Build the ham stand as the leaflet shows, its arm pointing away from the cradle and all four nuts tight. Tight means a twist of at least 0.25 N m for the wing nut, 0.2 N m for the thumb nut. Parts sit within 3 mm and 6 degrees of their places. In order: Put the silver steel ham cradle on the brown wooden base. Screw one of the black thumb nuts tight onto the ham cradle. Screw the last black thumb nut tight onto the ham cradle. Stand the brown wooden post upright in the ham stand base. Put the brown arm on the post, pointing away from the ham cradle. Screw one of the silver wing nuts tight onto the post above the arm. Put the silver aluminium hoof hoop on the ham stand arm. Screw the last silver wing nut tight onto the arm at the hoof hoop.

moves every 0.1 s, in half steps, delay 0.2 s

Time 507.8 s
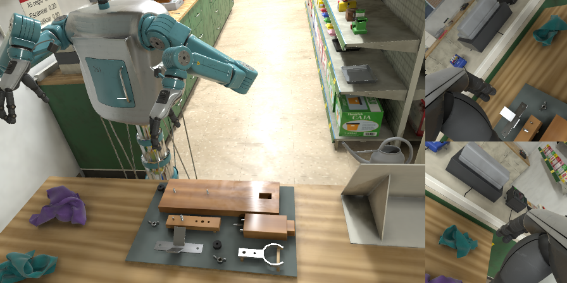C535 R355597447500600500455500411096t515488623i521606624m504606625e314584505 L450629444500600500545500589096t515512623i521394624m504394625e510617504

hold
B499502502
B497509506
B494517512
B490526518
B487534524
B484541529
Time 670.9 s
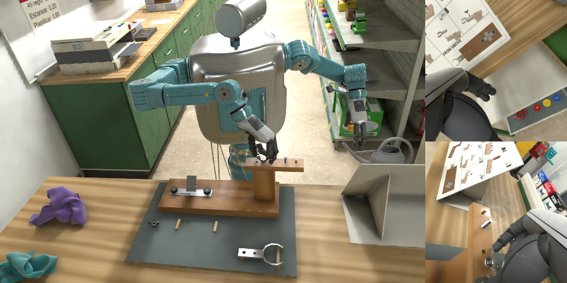C535 R519652437499600500579501439027t515518624i515576625m506543574e433609475 L608684495499599513495487599096t515512623i521394624m504394625e629666574

R500502500500398500500
R500502500500392500500t501503500i500498500
R500502500494388498500t501508500i500492500
R500502503486392495500t500512500i500488500
R499500504489428494500t500505500i500494500
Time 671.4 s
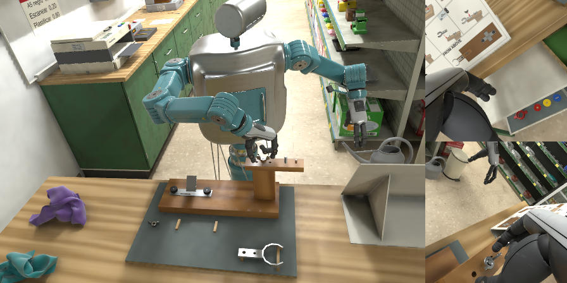C535 R519652436500600500596500527025t515519624i515575625m506543574e443620472 L608684495499599513495487599096t515512623i521394624m504394625e629666574

Rt500504499i500496499m500500499
Rt500499500i500498500m501500500
R500502500499500502500t500503500i500496500
Rm500500501
R501500498500510503500t500504500
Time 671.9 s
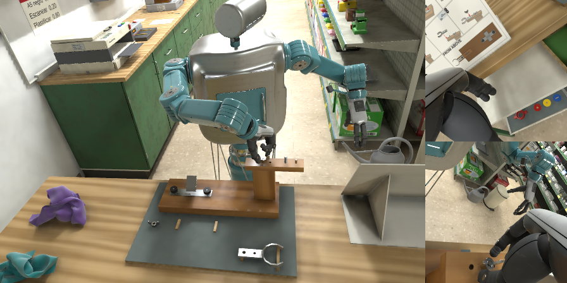C535 R519652436505600495577500564012t515527624i516566625m506543574e457619473 L608684495499599513495487599096t515512623i521394624m504394625e629666574

R500500497505546506500t500504499i500495499m499500499e459500494
R500500497511582508500t500501500i499500500m499500500
R500500497509600504500t500503499i500496499m500500499
R501500498503606500500t501506499i501493498m500500497e404488508
R500500500500606497500t501508498i501492497
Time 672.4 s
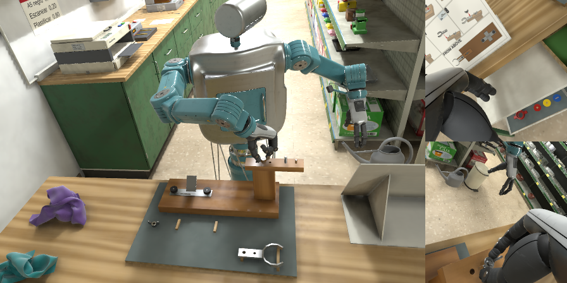C535 R519652436498600499596502529006t515531624i515562625m506543574e449620472 L608684495499599513495487599096t515512623i521394624m504394625e629666574

R499500502500602497500t501506498i501494498m500500497
R500500500500598497500t501505499i501495499m500500497
R500500500500598497500m500500497
R500500500500602497500m500500497e520446507
R500500500500606500500t501504499i500496499m500500497
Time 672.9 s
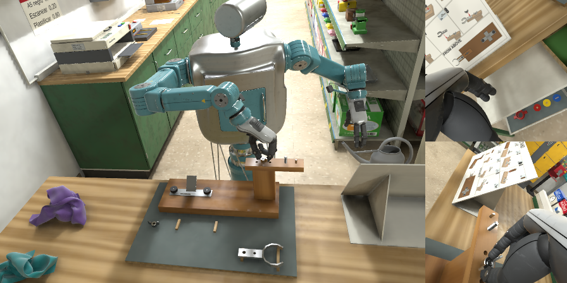C535 R520653436498600501581502441004t514532624i516560625m506544570e433613475 L608684495499599513495487599096t515512623i521394624m504394625e629666574

R502500501500608500500t502503499i500497499m500500497
R500500500498610499500t502502500i500498500
R500500500498610499500t502501500m500500501e595478504
R502500501500610500500t502501500i500499500m500500503
R502500501502610501500m500500504
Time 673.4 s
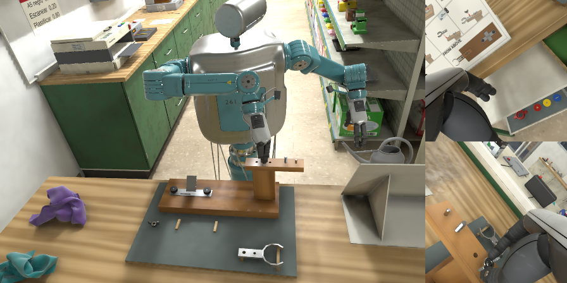C535 R519653436501600501497501400005t514532624i516560625m506544566e445602475 L608684495499599513495487599096t515512623i521394624m504394625e629666574

R502500501502610501500m500500503
R502502501500606500500m500500503e603520522
R500502503502602501500t501501500
R500500503502576501500t501500500i499501500m500500502e583512532
Rt501494500i499507500m500500502
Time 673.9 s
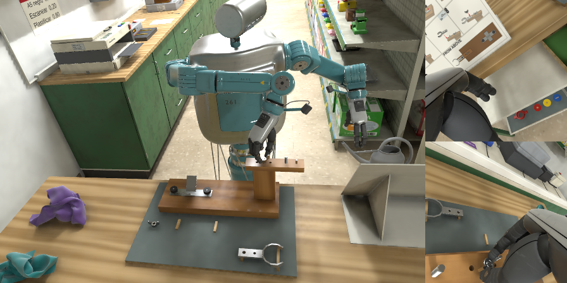C535 R519652436501600500416501446005t514531624i516561625m506543570e471604479 L608684495499599513495487599096t515512623i521394624m504394625e629666574

R502500501500482500500t501488500i499513500m500500502
R500502500500436500500t501487500i499514500m500500502
R498500499500406500500i500510500e402478471
R500500500500390500500m500500501
R500500500501384498500
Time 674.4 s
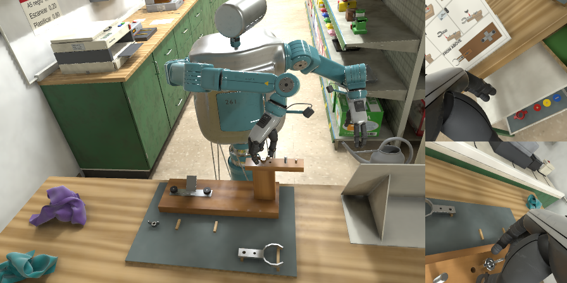C535 R520653436500600500419501442023t515520624i515574625m506543573e476603481 L608684495499599513495487599096t515512623i521394624m504394625e629666574

R502500501501380498500
R500500503501380498500e389508492
R499500502500380500500
R500500500500382500500
R500500500503388500500
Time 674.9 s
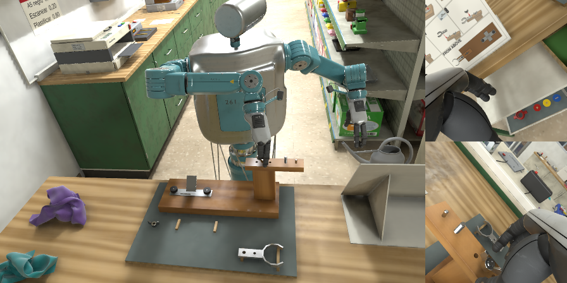C535 R520653436500600501512501401027t515517624i515576625m506543574e447601476 L608684495499599513495487599096t515512623i521394624m504394625e629666574

R498500499503396500500
R500502497501400498500e484540495
R501502498501402498500
R501500498501402498500
R501502498500396500500
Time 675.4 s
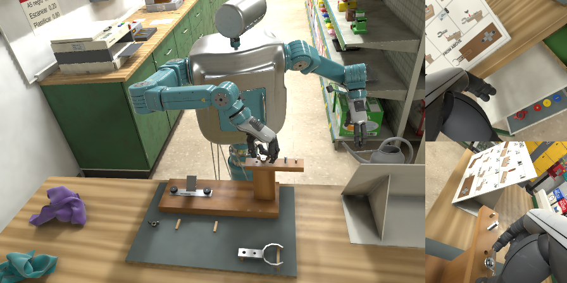C535 R519653436499600500589501455028t515517624i515576625m506543574e432612475 L608684495499599513495487599096t515512623i521394624m504394625e629666574

R501502498500392500500t501503500i500497500
R499500502492388497500t501509500i500491500
R499500504486394495500t500512500i500488500
R499502504488432496500t500511500i500489500
R500500503496474499500t500502500i500496499
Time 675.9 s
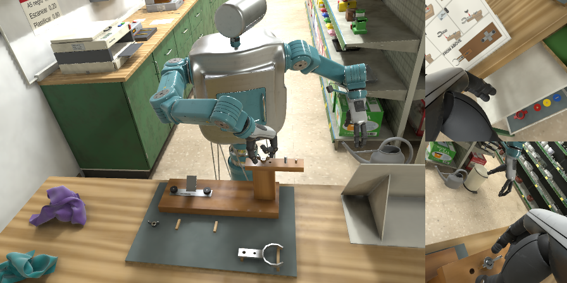C535 R520652436502600497588500548020t515522624i515571626m506543574e449620472 L608684495499599513495487599096t515512623i521394624m504394625e629666574

Ri500498500
Rt500499500
Rt500504499i500495499m500500499
R500500500500510503500t500502500i500499500m500500501
R500500497506546505500i500498500m500500501
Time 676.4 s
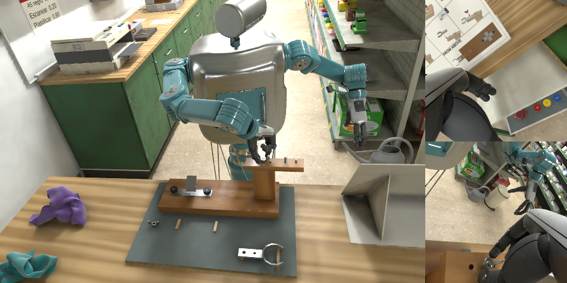C535 R520653437504600494576500565011t515527624i515564626m506543574e457619473 L608684495499599513495487599096t515512623i521394624m504394625e629666574

R501502496512582507500t500505499i501494499m500500499e425506496
R500502497509602504500t500500501i500499500m499500500
R498500499504608501500t500501500i500502500m499500500
R497498500500604497500m500500501
R500500500500600497500t501501500i499502500e445462514
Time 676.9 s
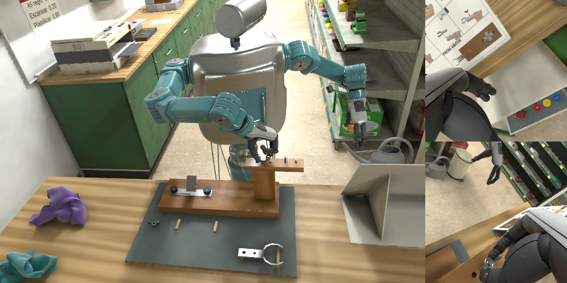C535 R520653436498600500599502510007t514530624i516561625m506543574e444620472 L608684495499599513495487599096t515512623i521394624m504394625e629666574

R500500500500600497500
R500498500500600497500i499501500
R500498500498602499500t502501500
R501500498500606500500
R503500500500608500500e566460502
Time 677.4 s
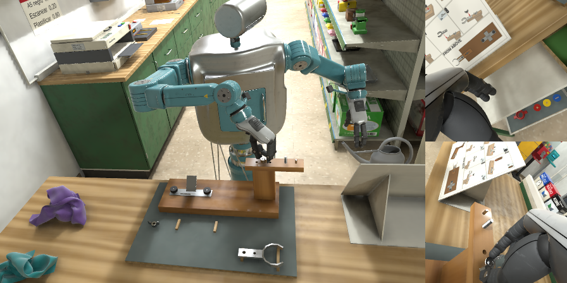C535 R519653436499600501568501427008t514530624i515563625m506544575e433610475 L608684495499599513495487599096t515512623i521394624m504394625e629666574

R500500500498610499500
R500498500498610499500
R500500500500610500500e601486508
R500500500500610500500
R502500501500610500500t502502500
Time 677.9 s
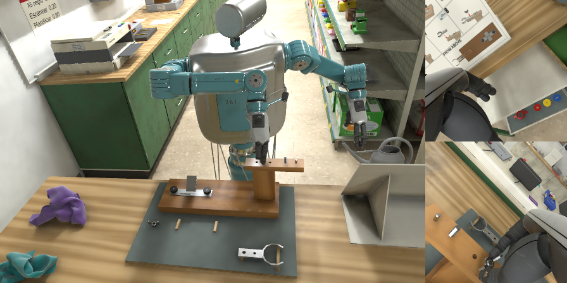C535 R519653436501600501477501403008t515530624i515563625m506544575e450602475 L608684495499599513495487599096t515512623i521394624m504394625e629666574

R502500501500606500500
R502500501502600501500e604524531
R500500503499574502500t502495500i500506500e580512530
R500500503499532502500t502487500i500514500
R498500499500482500500t502483500i500517500
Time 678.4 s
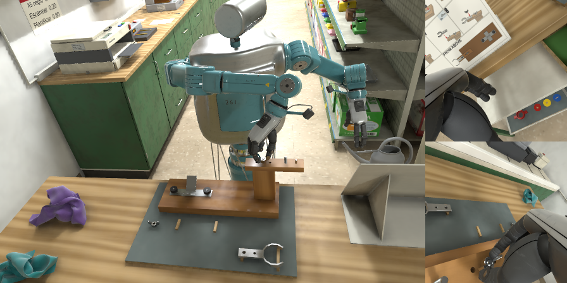C535 R520653436501600501408501462008t515531625i515564625m506544575e477605480 L608684495499599513495487599096t515512623i521394624m504394625e629666574

R500502497500434500500i500511500
R498500499500406500500t499496500i500502500
R500498500501392498500t498501500i500497500
R500498500501384498500
R500500500500380500500
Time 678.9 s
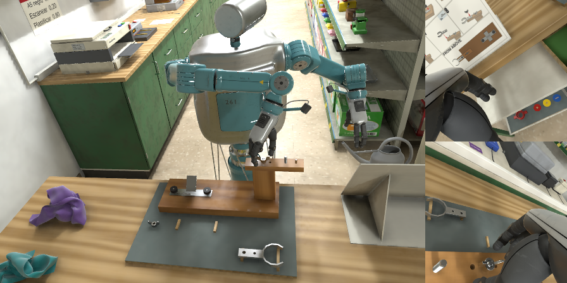C535 R519653436500600500432501427031t516515625i515579625m506544575e470602479 L608684495499599513495487599096t515512623i521394624m504394625e629666574

R500500500500378500500
R500500500503378500500e396526495
R500500500503382500500
R500500500501390498500
R500502497501396498500e456540499
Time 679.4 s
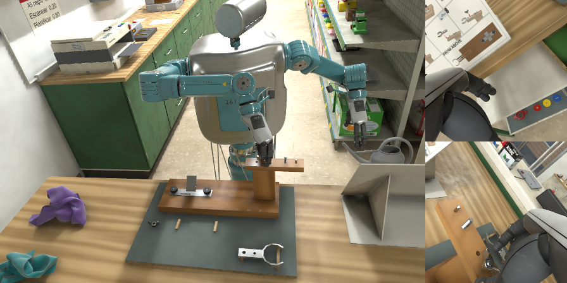C535 R520653437499600501534502406028t515517625i515577625m506544575e442603475 L608684495499599513495487599096t515512623i521394624m504394625e629666574

R500500497501400498500
R500500497501402498500
R500500497501402498500
R501502498501396498500
R500502500500392500500t500503500i500497500
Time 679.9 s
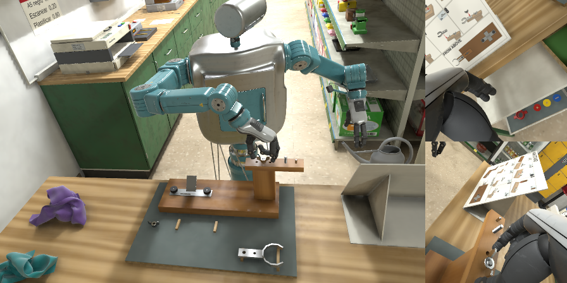C535 R519653436498600500596502472028t515517625i515577625m506544575e433614474 L608684495499599513495487599096t515512623i521394624m504394625e629666574

R500502503492390497500t500508500i500492500
R499500504486394495500t500512500i500488500
R500500503488432496500t500509500i500491500
R500500500496474499500t500504499i500495499m500500499
Rt500501500i500498500m500500499
